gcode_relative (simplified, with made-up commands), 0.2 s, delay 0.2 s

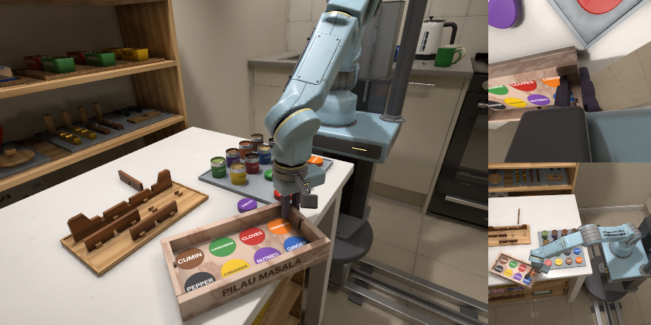R 640 96 36, 0 0 -100, -87 50 0, 14. Base. Camera 1078 299 400, -72 -52 -46, -57 82 -3

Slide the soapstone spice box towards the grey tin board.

G91 G1 X0.9 Y-0.9 Z3.0 A0.0 B0.0 C0.0 S25.9
